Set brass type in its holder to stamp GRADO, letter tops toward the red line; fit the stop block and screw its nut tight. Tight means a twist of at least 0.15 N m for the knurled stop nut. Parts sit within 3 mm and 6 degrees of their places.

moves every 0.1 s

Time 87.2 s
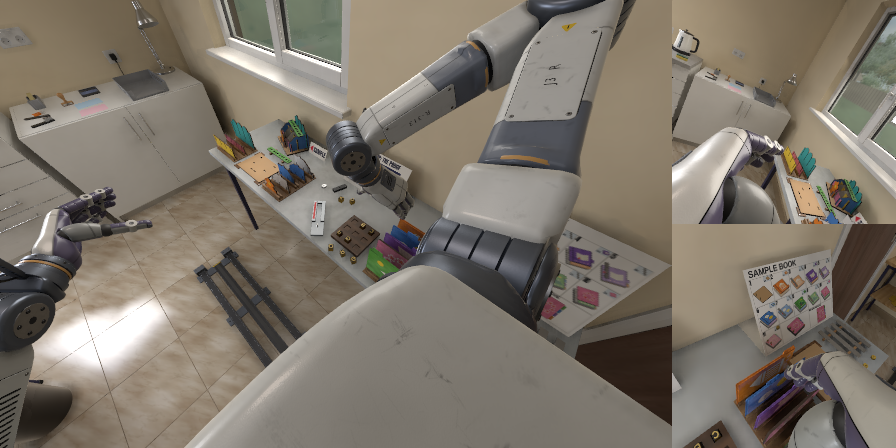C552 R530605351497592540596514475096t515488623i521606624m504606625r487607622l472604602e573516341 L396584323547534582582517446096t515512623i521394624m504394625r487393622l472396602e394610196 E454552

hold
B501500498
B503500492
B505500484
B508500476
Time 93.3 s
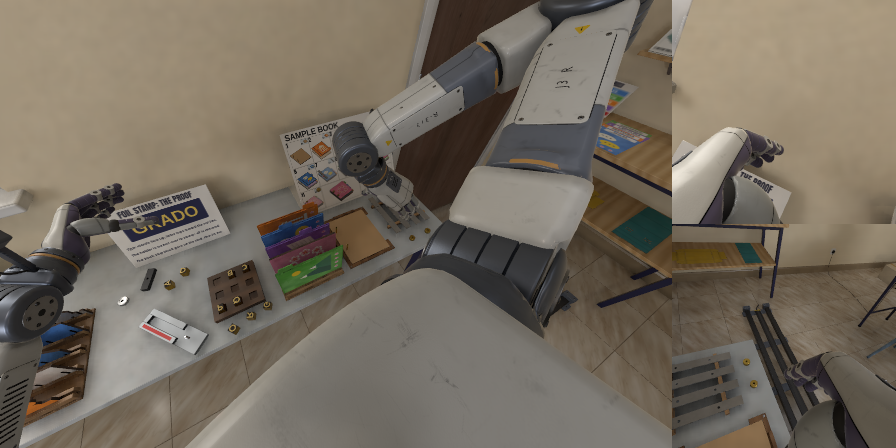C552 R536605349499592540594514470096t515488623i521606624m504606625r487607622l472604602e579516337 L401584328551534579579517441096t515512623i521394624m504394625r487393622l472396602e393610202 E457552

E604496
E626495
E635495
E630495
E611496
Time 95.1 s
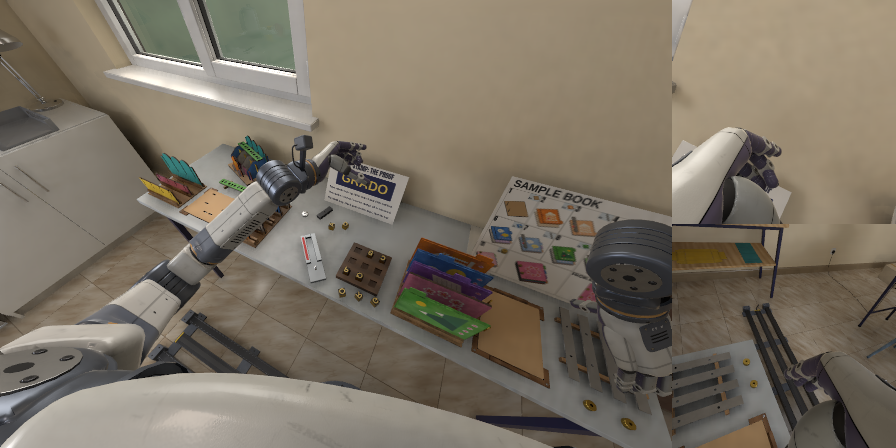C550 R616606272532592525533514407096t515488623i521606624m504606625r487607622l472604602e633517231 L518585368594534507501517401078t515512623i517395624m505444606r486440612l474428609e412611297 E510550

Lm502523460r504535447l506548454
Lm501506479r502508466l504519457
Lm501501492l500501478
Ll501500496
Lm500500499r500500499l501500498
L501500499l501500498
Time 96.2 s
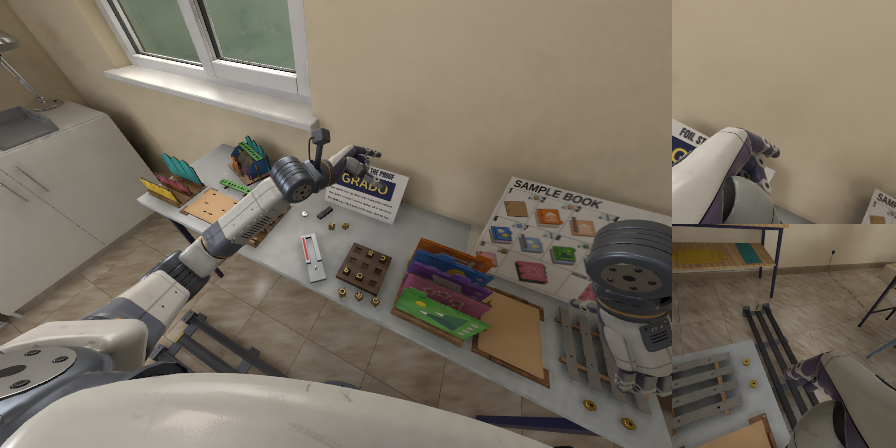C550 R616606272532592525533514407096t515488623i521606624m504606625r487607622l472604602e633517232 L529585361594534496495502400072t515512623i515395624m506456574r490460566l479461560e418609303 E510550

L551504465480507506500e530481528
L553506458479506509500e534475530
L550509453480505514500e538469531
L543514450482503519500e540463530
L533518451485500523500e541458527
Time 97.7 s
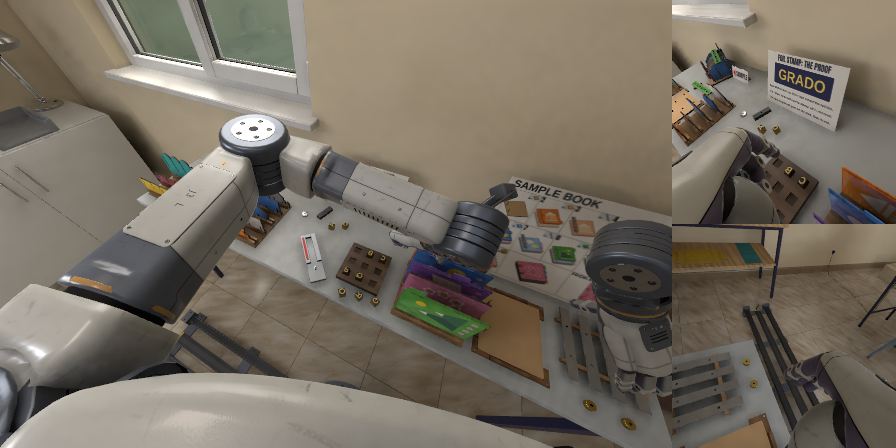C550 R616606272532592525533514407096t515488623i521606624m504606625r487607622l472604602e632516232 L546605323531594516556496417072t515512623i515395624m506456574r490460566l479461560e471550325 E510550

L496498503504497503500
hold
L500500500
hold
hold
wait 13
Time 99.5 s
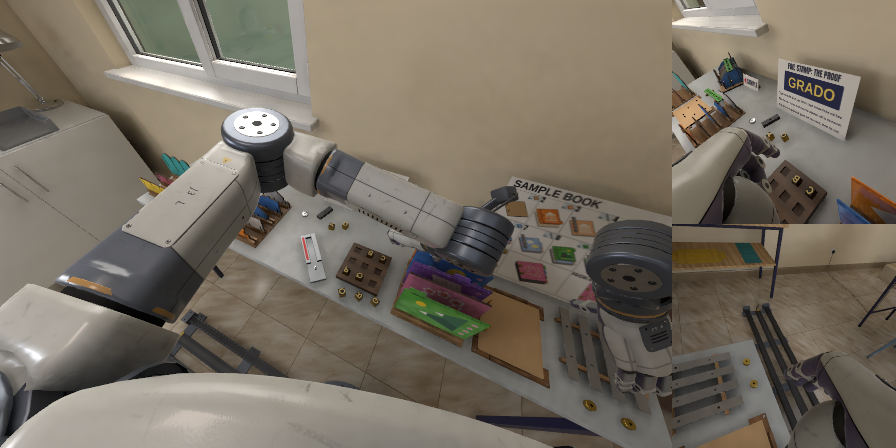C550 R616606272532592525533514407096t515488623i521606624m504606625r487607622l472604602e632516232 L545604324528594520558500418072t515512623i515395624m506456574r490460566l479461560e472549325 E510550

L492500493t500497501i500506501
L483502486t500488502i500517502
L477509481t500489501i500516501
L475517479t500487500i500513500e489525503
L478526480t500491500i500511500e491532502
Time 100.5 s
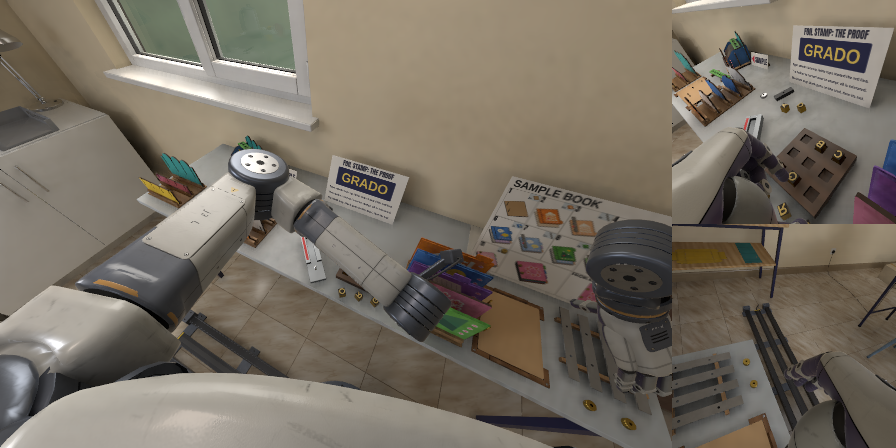C550 R616606272532592525533514407096t515488623i521606624m504606625r487607622l472604602e632516232 L530626311528594520558500418026t515484625i515429625m506456574r490460566l479461560e466566326 E510550

L497532498t500499499i500504499l500500499
L498532498t501488497i502517496m500500498r500500498l500500498e497526495
L498532498t500497499i500503499m500501500r499500500l500500499e495531493
L498532499t501484497i502512497m500500498r500500498l500500499e496527493
L499532499t500502501i499491502m500500501r500500501l500500501e495529491
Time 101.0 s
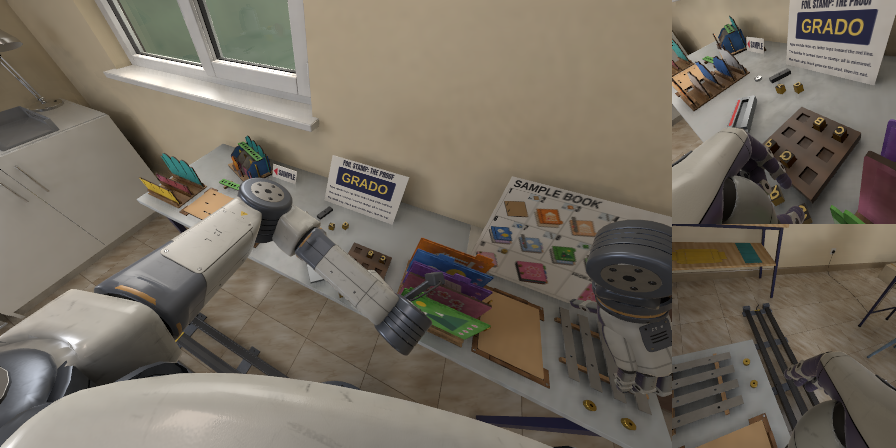C550 R616606272532592525533514407096t515488623i521606624m504606625r487607622l472604602e632516232 L529645310528594520558500418006t516470622i517441623m506457573r490460565l478461559e465579323 E510550

L499530500t500496500i500502500m500500499r500500499l501500500e491533489
L499525500t499507502i498490502m500500502r500500501l500500501e490532488
L500518500m500500501r500500501e492525490
L500509500e495514494
hold
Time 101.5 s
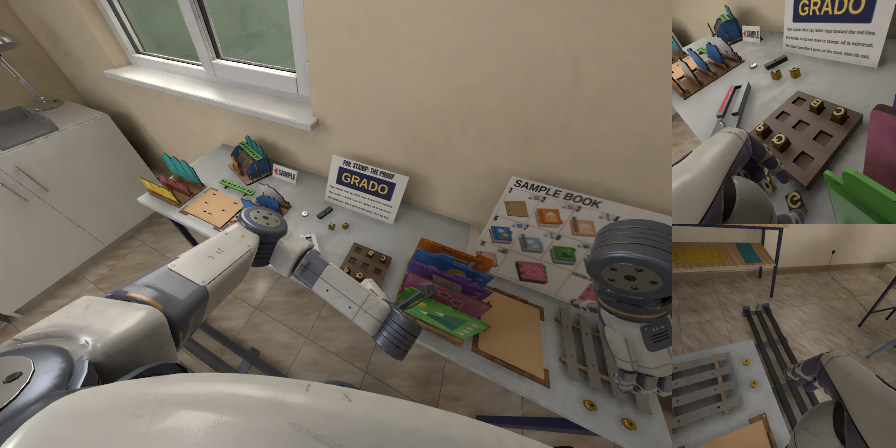C550 R616606272532592525533514407096t515488623i521606624m504606625r487607622l472604602e632516231 L529655310528594520558500418017t515475624i515431625m506457574r490460566l478461560e461593318 E510550

Ll501500500
hold
L500501500
L500506500500499500500
L500511500e498511494
L501512501e496514492
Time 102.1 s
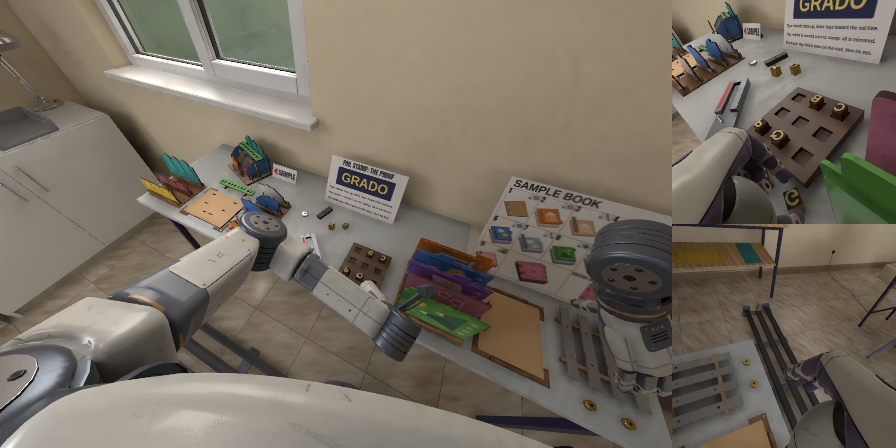C550 R616606272532592525533514407096t515488623i521606624m504606625r487607622l472604602e632516232 L528658310528594520559500419017t515476624i515431625m506457574r490460566l479461560e460595317 E510550

L500511501500499500500e497512493
L500506500e499507496
hold
hold
L500500500t500495500i500505500
L500501500i500509500
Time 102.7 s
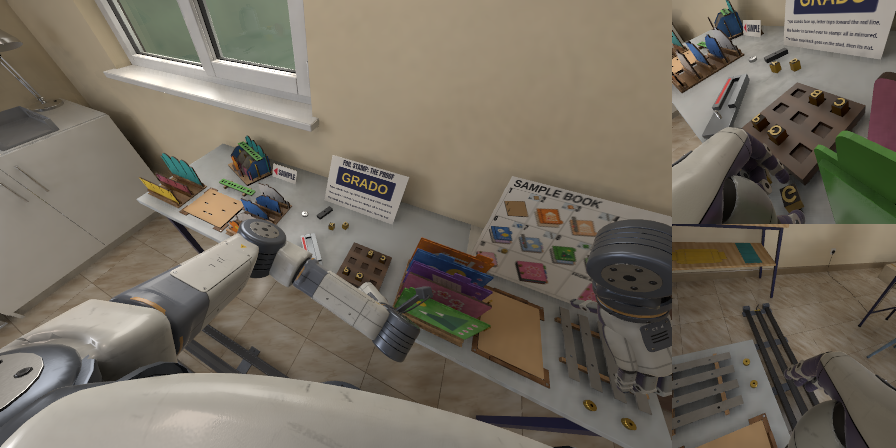C550 R616606272532592525533514407096t515488623i521606624m504606625r487607622l472604602e632516232 L529660310528594520559500419016t515475624i515432625m506457574r490460566l479461560e459599315 E510550

Lt500495500i500504500e497505497
Lt500496500i500502500
Lt500496500i500498500
Lt500496500i500498500
Lt501496499i501505499m500500499r500500499
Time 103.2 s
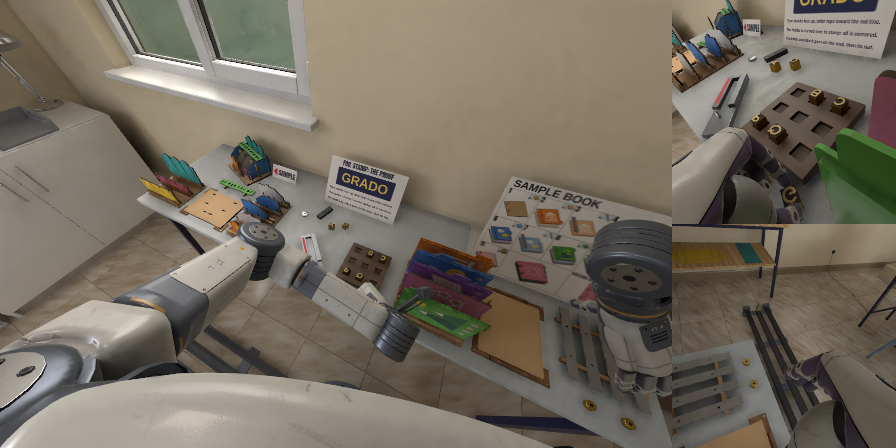C550 R616606272532592525533514407096t515488623i521606624m504606625r487607622l472604602e632516232 L529661310528594520559500419008t515469624i515435625m506457574r490460566l479461560e458600314 E510550

Lt501491497i502512497m500500497r500500497l500500498
L500498501t501487495i502516495
L499487501500501500500m500500497r500500497l501500497e494501501
L497475503499503499500t501485495m500500497r500500497
L491474509497508498500i502514496m500500497l501499497
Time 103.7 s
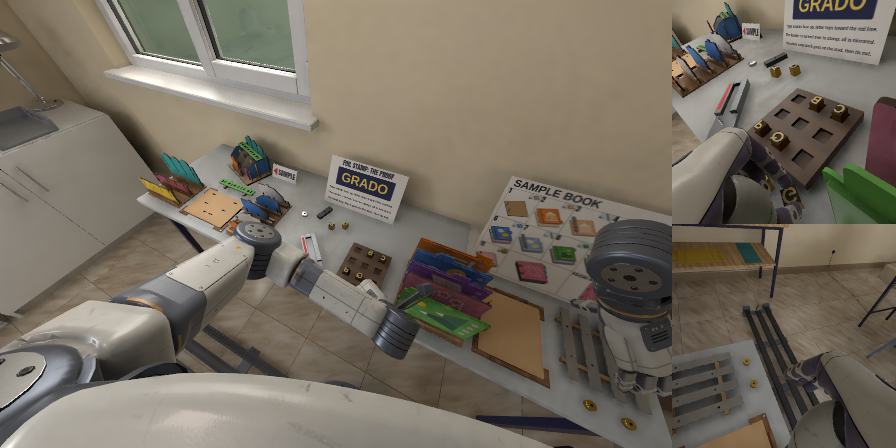C550 R616606272532592525533514407096t515488623i521606624m504606625r487607622l472604602e632516232 L528655310529594519558499418005t515468624i515438625m506456570r490460562l479461557e456599315 E510550

L486478516495514497500m500500497r500500497
L483488519494517497500t501495499m500500497r500500497l500500498
L483494519493517497500t499510503i498491503m500500506r500500505l500501505e455474511
L488497513495512498500t500503501i500497501m500500506r500500505l500501504
L495498506498506499500t499507502i499493502m500500503r500500504l500500503
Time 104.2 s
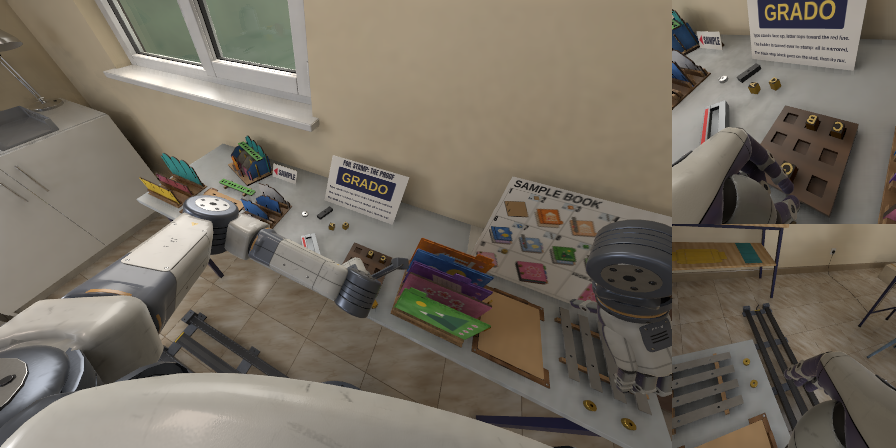C550 R616606272532592525533514407096t515488623i521606624m504606625r487607622l472604602e633516231 L521649318536593501534488407000t515463623i516443624m507457572r490460564l479461558e436587322 E510550

Lm500500502r500500502l500500501
Ll500500501
hold
Lr500499501
L500500500500502500500t500508500i499492500
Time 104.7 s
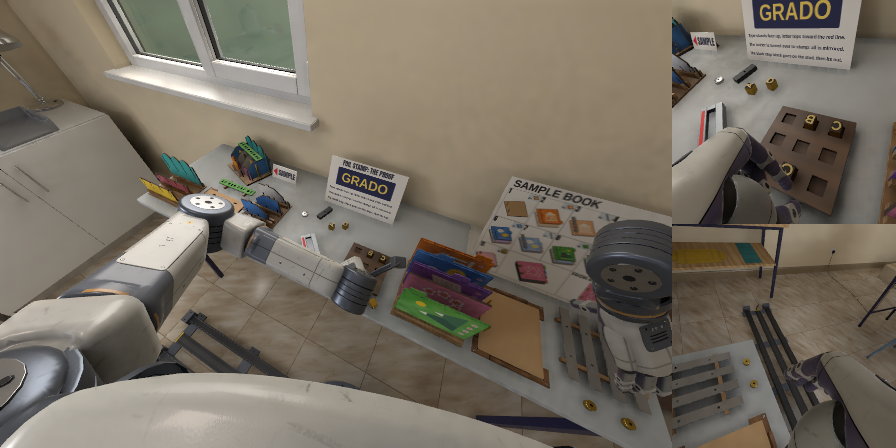C550 R616606272532592525533514407096t515488623i521606624m504606625r487607622l472604602e632516232 L520649319536593500532488406003t515467624i516440625m507457574r490460566l479461559e435587322 E510550

L501500499501506500500
L502501498501510500500
L502501497501514499500
L502501496502517499500
L503501496502518499500e490488503
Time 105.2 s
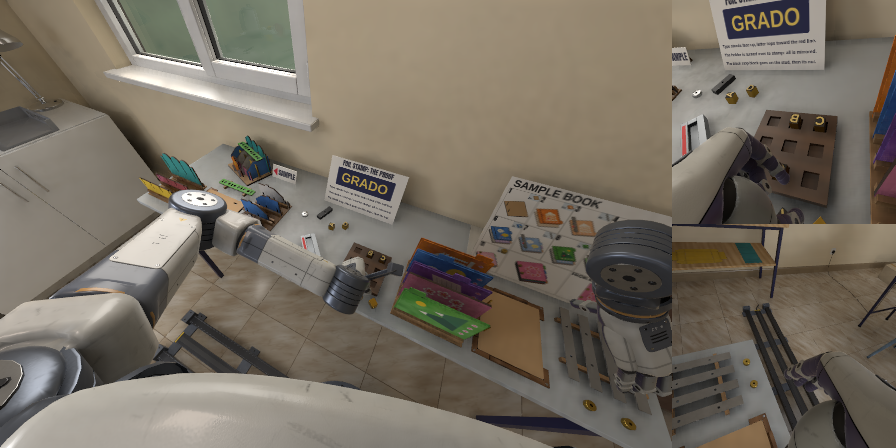C550 R616606272532592525533514407096t515488623i521606624m504606625r487607622l472604602e632516232 L521649317536593494512490401015t515474624i515432625m507457574r490460566l479461559e431584322 E510550

L503501496501518499500e490487503
L503500497501517499500e489489502
L503500497501518498500
L503501496501518498500
L503501496501518498500e492489501
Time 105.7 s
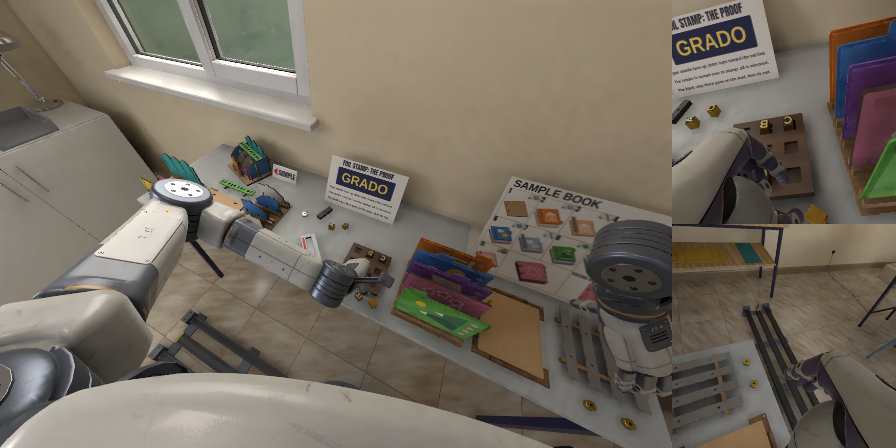C550 R616606272532592525533514407096t515488623i521606624m504606625r487607622l472604602e632516232 L523649315535593486481492402015t515474624i515432625m507457574r490460566l479461559e425579323 E510550

L504501496501518498500e494488502
L503501497501518498500e494488502
L503501497501518498500
L503500497501518498500
L503501496500518498500
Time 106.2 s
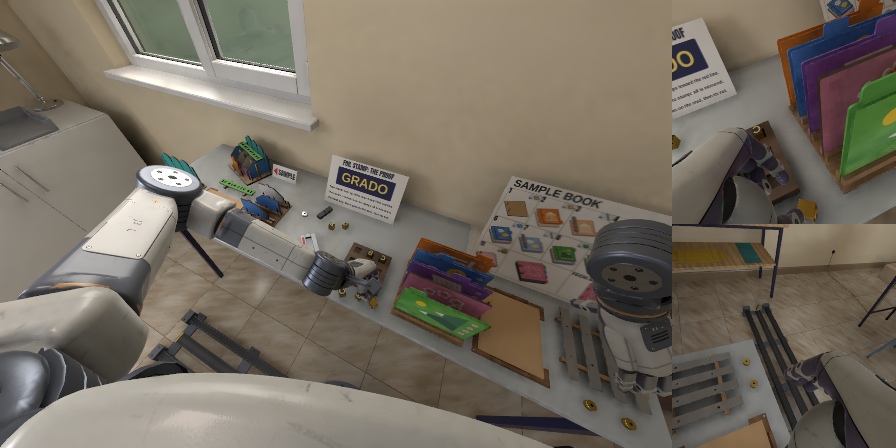C550 R616606272532592525533514407096t515488623i521606624m504606625r487607622l472604602e632516231 L525650312531592475446495416015t515474624i515432625m507457574r490460566l479461559e423572324 E510550

L504501497500518498500
L504501497501518498500e507483505
L504501497500518498500e511480506
L504501496500518498500e514480506
L504503496500518498500
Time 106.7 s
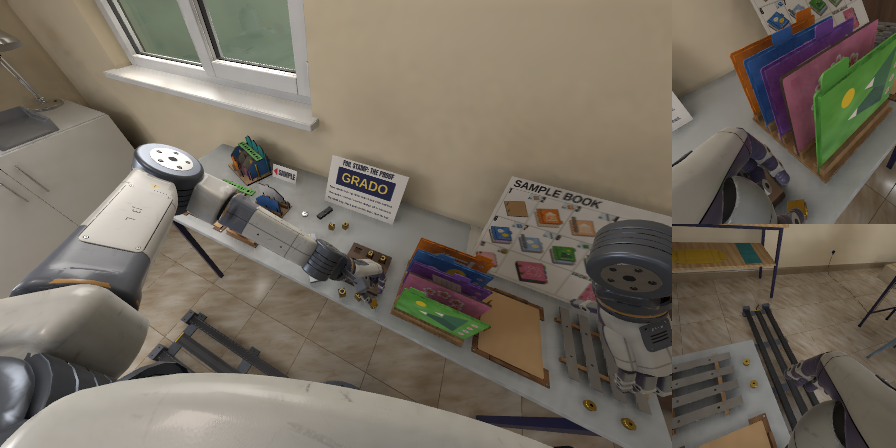C550 R616606272532592525533514407096t515488623i521606624m504606625r487607622l472604602e632516232 L527651310524591466421498439015t515474624i515432625m507457574r490460566l479461559e427563327 E510550

L504507496500517498500
L503512498500514499500
L502517499500508499500
L501515499500504500500
L500508499
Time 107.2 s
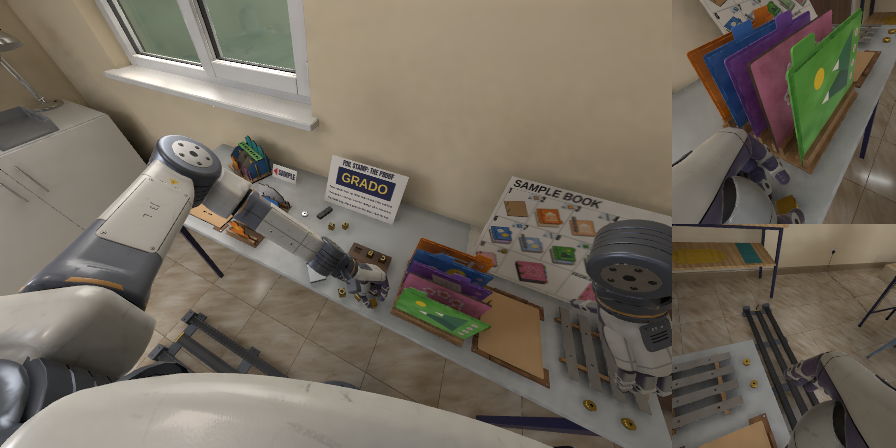C550 R616606272532592525533514407096t515488623i521606624m504606625r487607622l472604602e632516232 L528657308518591462410500457015t515474624i515432625m507457574r490460566l479461559e435562328 E510550

hold
hold
L500499499504500502500
L499499499509501504500
L499498498513501506500
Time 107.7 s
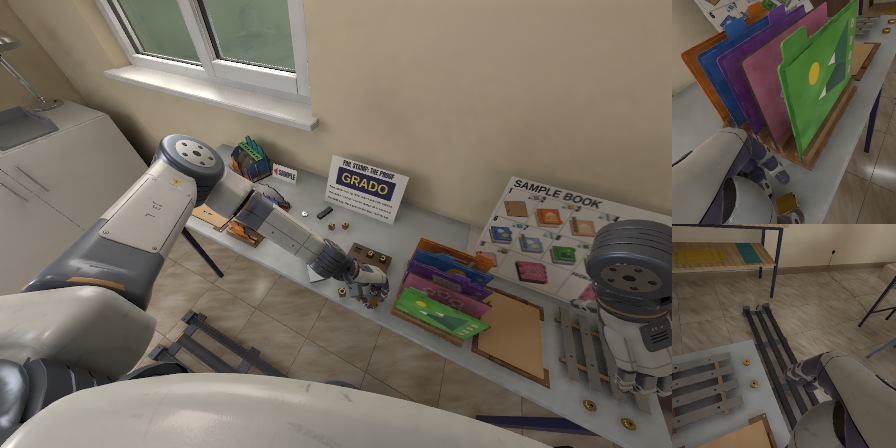C550 R616606272532592525533514407096t515488623i521606624m504606625r487607622l472604602e632516232 L528658308515593468409500458015t515474624i515432625m507457574r490460566l479461559e436561328 E510550

L499498497516501507500
L499499496517501508500
L499499497518501508500
L499499497518501508500
L499500497518501508500e515508500
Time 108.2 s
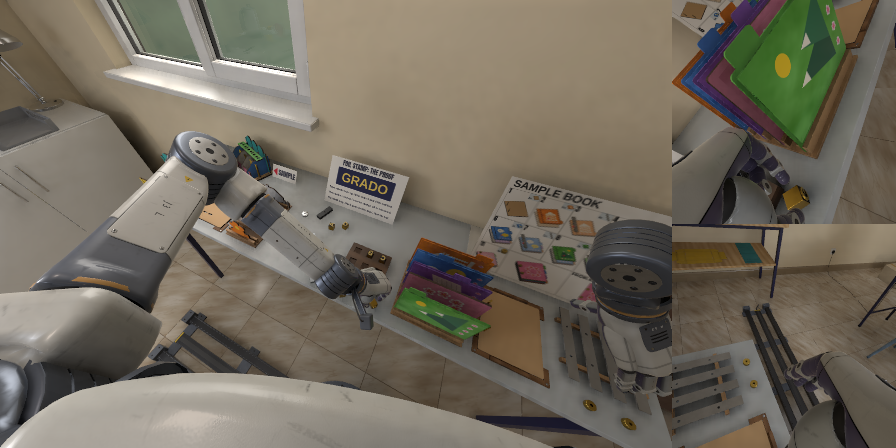C550 R616606272532592525533514407096t515488623i521606624m504606625r487607622l472604602e632516232 L526657308501600499408500460015t515474624i515432625m507457574r490460566l479461559e443560329 E510550

L500500497517502508500e511518498
L499500496517502508500e509525496
L500501496518501508500e510529495
L501502496518501507500e512531493
L503502496518501507500e513533491
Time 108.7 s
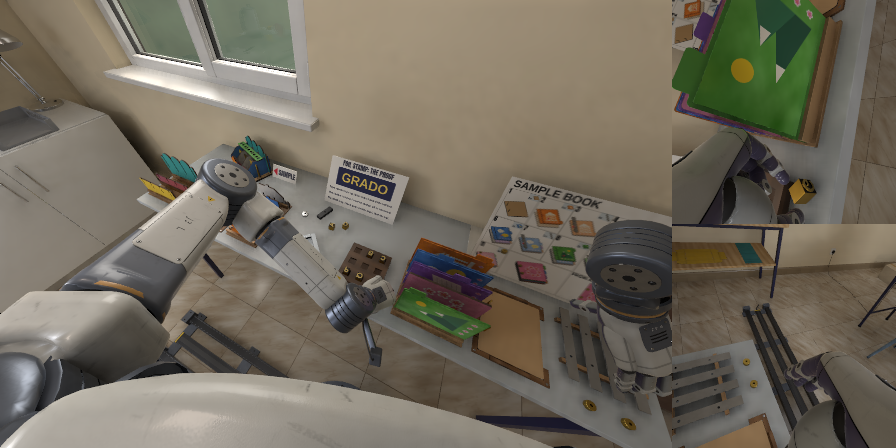C550 R616606272532592525533514407096t515488623i521606624m504606625r487607622l472604602e632516232 L526657307487594531407500462015t515474624i515432625m507457574r490460566l479461559e448574327 E510550

L504503497518501508500e514535489
L504504497518501507500e516532488
L504503497516501506500e516526488
L504502498512501505500e513520489
L503502499509501504500e509514492
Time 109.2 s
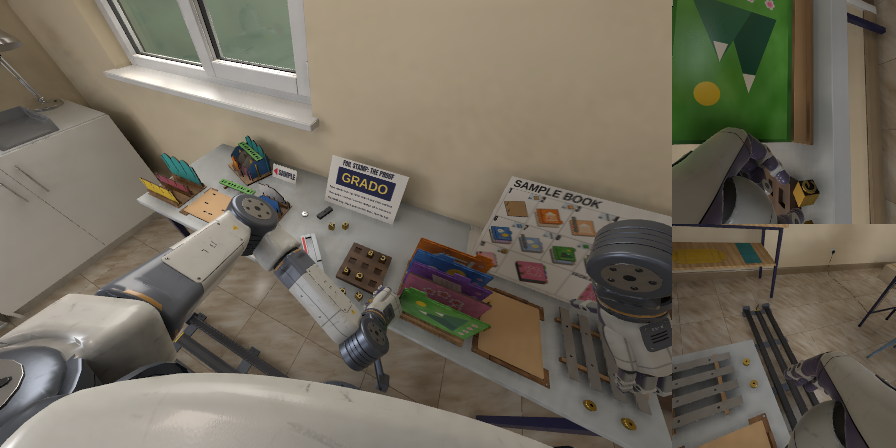C550 R616606272532592525533514407096t515488623i521606624m504606625r487607622l472604602e632516232 L528658307478579558407500464015t515474624i515432625m507457574r490460566l479461559e456589321 E510550

hold
hold
hold
L501506500e498507496
L501511500500499500500e496514493
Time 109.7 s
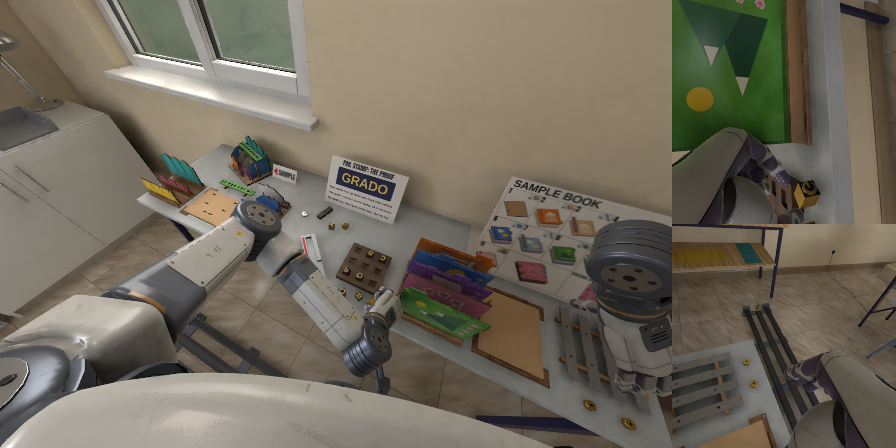C550 R616606272532592525533514407096t515488623i521606624m504606625r487607622l472604602e632516232 L528659307477576561407500465015t515474624i515432625m507457574r490460566l479461559e456592319 E510550

L500513500e496514493
L500512500e495512494
L500507500
hold
hold
Lt500497500i500504500
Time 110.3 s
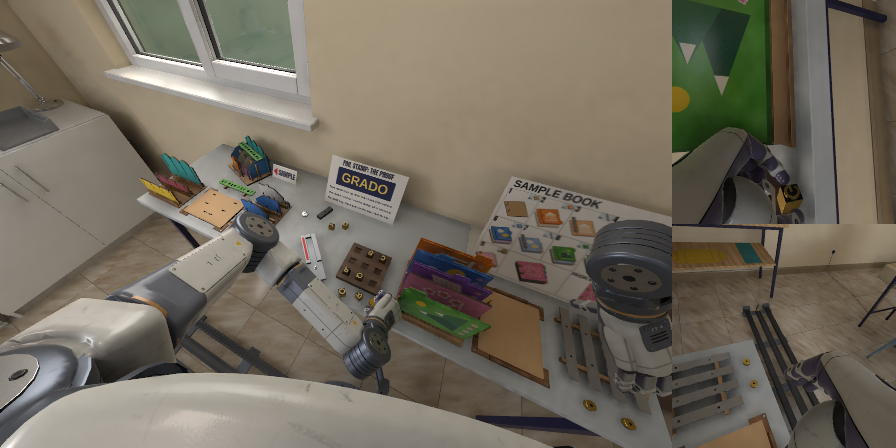C550 R616606272532592525533514407096t515488623i521606624m504606625r487607622l472604602e632516232 L528664307476576561407500464015t515474624i515432625m507457574r490460566l479461559e455597317 E510550

L500501500e497504498
Le495507497
Lt500497500i500504500
Li500504500
hold
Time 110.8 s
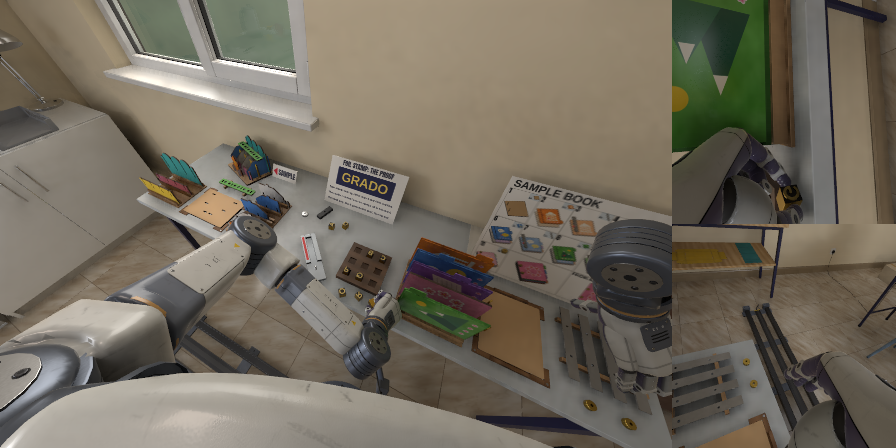C550 R616606272532592525533514407096t515488623i521606624m504606625r487607622l472604602e632516231 L528664307476576561407500464008t515470624i515437625m507457574r490460566l479461559e454598316 E510550

Lt500497500
Li500499500
Lt500498500i500504499r500500499
Lt501493498i502510497m500500498r500500497l500499498
Lt502488496i503516495m500500497l501500497
Lt501486496m500500497r500500497l501500497
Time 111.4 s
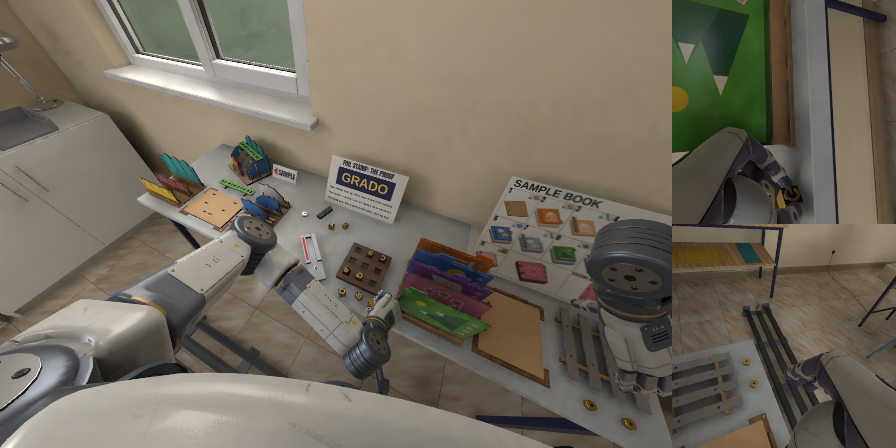C550 R616606272532592525533514407096t515488623i521606624m504606625r487607622l472604602e632516231 L528664307476576561407500464005t515469624i516440625m507457572r491460564l479461557e454598316 E510550

L499498500i502514495m500500497r500500497l501499498
L496488500t501486496m500500497l500500498e488504498
L492477501499500499500m500500497r499500497l500500498e477507497
L488473507495497497500m500500497l500500498e471499502
L487475515490495495500m500500497r500500497l500499498
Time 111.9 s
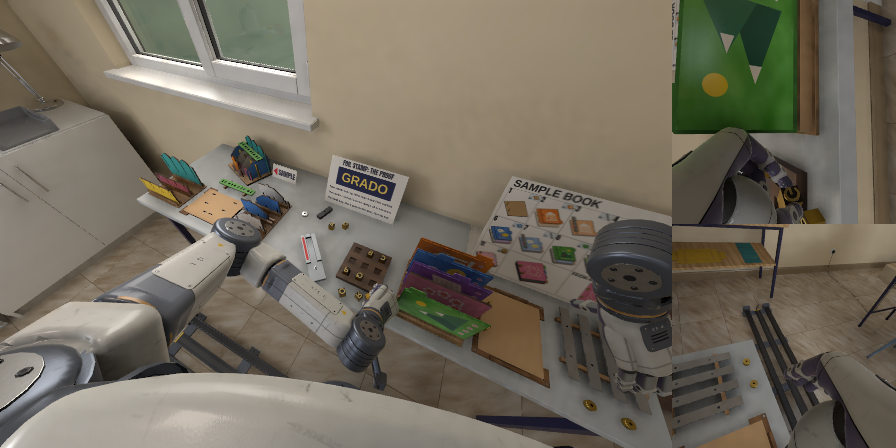C550 R616606272532592525533514407096t515488623i521606624m504606625r487607622l472604602e632516232 L524654309477580556408501461005t515469624i516440625m507456567r490460560l479460554e445599316 E510550

L488484520487494493500
L490493522485493492500m500500497r500499497l500499498
L491496522485493492500
L491497522486493491500
L491497522486493491500m500499498r500499499l500499499
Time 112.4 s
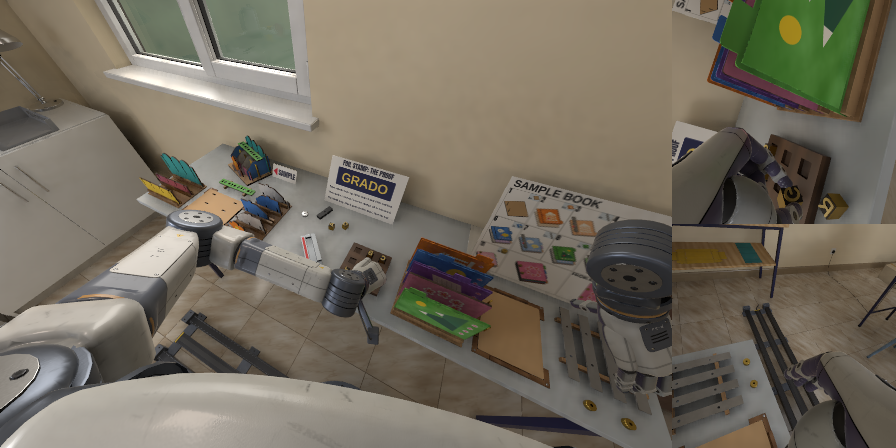C550 R616606272532592525533514407096t515488623i521606624m504606625r487607622l472604602e632516232 L519651320485594529414502449005t515469624i516440625m507456564r490459557l478459552e428593317 E510550

L491497522486493490500e473488498
L491497522487493490500
L490497522487493490500t502485495r499498499
L490498521487493489500
L490498521487493489500
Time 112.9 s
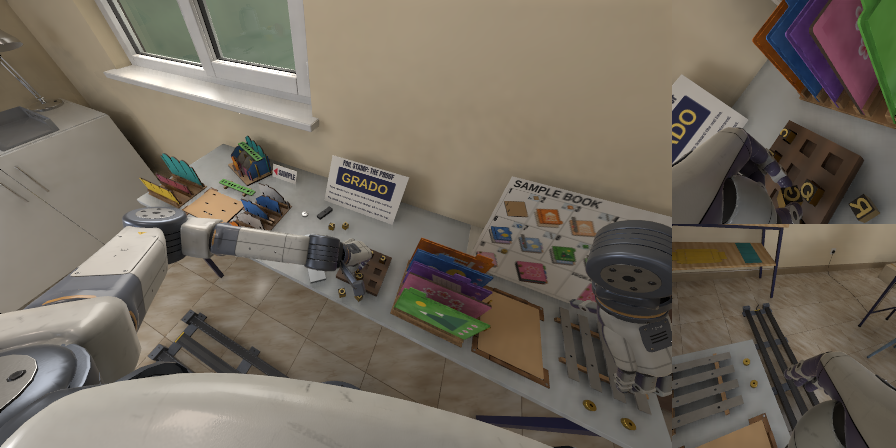C550 R616606272532592525533514407096t515488623i521606624m504606625r487607622l472604602e632516232 L515650330501600503422503438005t515468624i516440625m507455563r490457556l478458551e414588315 E510550

L489498521488494489500
L489498522488494488500
L490498521488493488500
L490498520489493488500
L489499520489494487500
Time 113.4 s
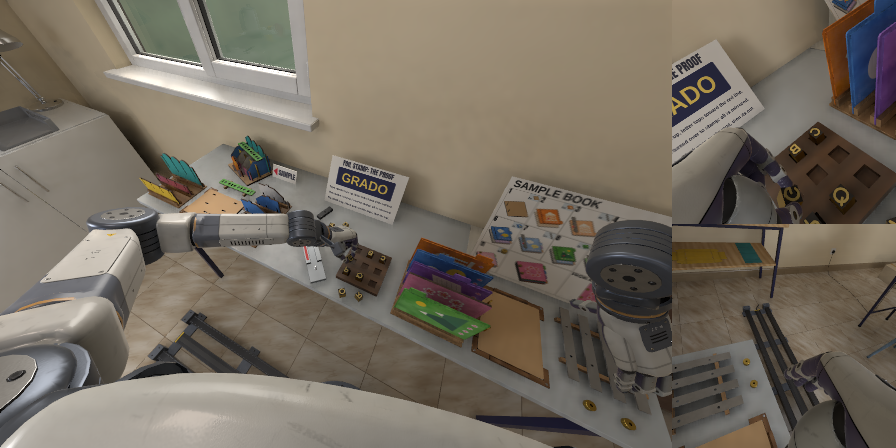C550 R616606272532592525533514407096t515488623i521606624m504606625r487607622l472604602e632516232 L510649341524595482431504428005t515468624i516440625m507455563r489457556l478458551e404585312 E510550

L489500521490494487500e489491497
L490499521490494487500
L489499520490494487500
L489500519490493486500
L490500520491493486500
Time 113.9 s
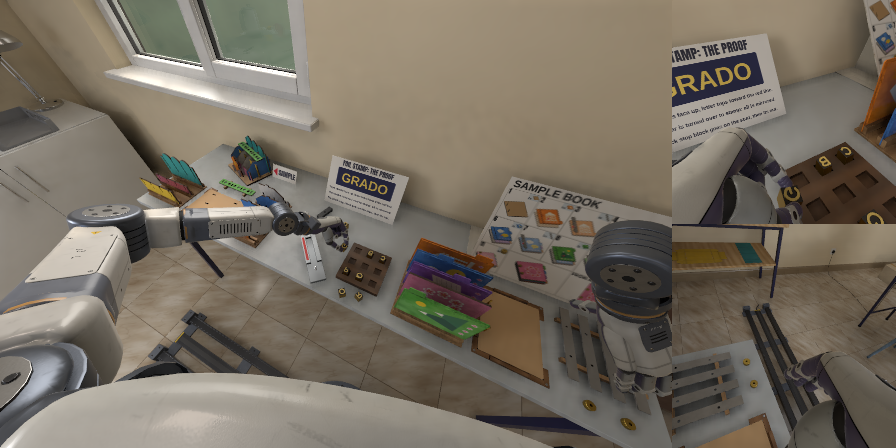C550 R616606272532592525533514407096t515488623i521606624m504606625r487607622l472604602e632517232 L505649352550581470441506419005t515468624i516440625m507455563r489457556l478458551e400581311 E510550

L490502520492493486500
L490506518492494486500
L492516514493496489500
L495526510496497492500
L498527505
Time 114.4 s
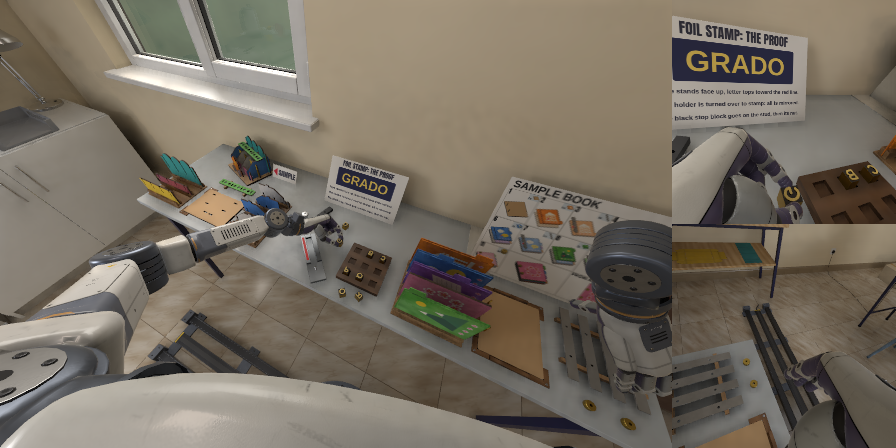C550 R616606272532592525533514407096t515488623i521606624m504606625r487607622l472604602e632517232 L502656360567566466450507414005t515468624i516440625m507455563r489457556l478458551e402598302 E510550

L499523501
L500512500500500499500
hold
hold
hold
L500502500
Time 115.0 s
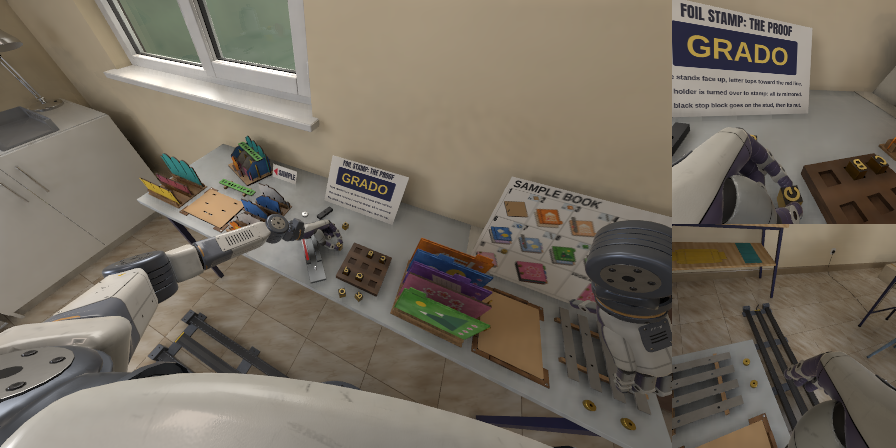C550 R616606272532592525533514407096t515488623i521606624m504606625r487607622l472604602e632517232 L502661360568565466450507414005t515468624i516440625m507455563r489457556l478458551e405604299 E510550

L500503500e500498502
L500503499e500498502
L500502500t502489497i502510497e500500501
Lt500496499i500503499e500501500
L500500500500499500500t500501500i500499500
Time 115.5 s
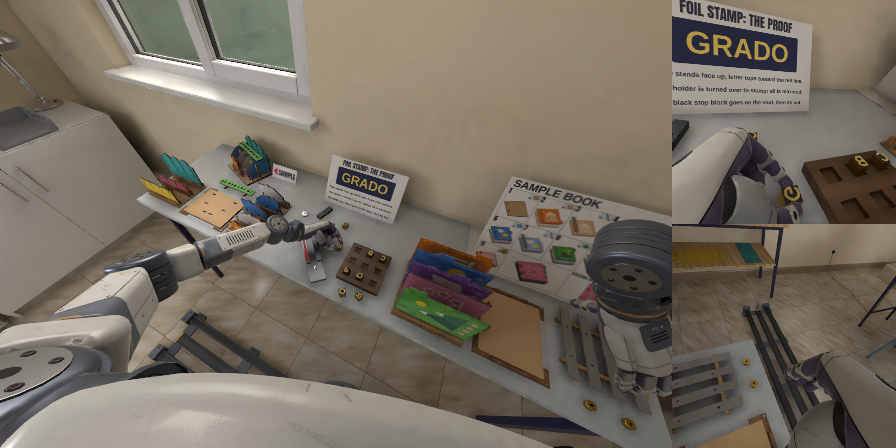C550 R616606272532592525533514407096t515488623i521606624m504606625r487607622l472604602e632516232 L502662360568565466450507414006t515468624i516440625m507455563r489457556l478458551e405603300 E510550

L500496500t500503500i500497500
L500492500t500505500i500496500
L500488500
L500486500i499496500m500501504r500501502l500501501
L500491500m500501506r500502506l501502505
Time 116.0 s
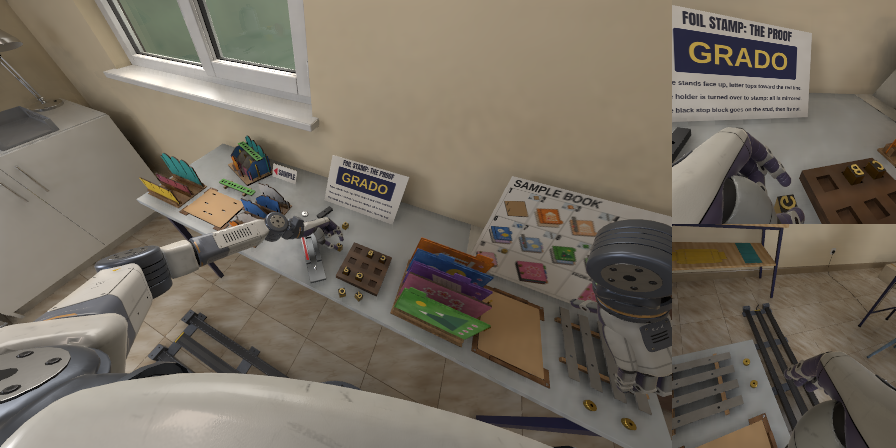C550 R616606272532592525533514407096t515488623i521606624m504606625r487607622l472604602e632516232 L502657360568565467451507413013t515474624i515435625m507456563r490457556l478458551e402600301 E510550

Li499498500m499500506r500501504l500501504
L500500500i500499500m499500504r501503504l501501506
Li500499500r501502504l501501504
L500498500500501501500m500500502
L500492500501500502500m500500502r500500502
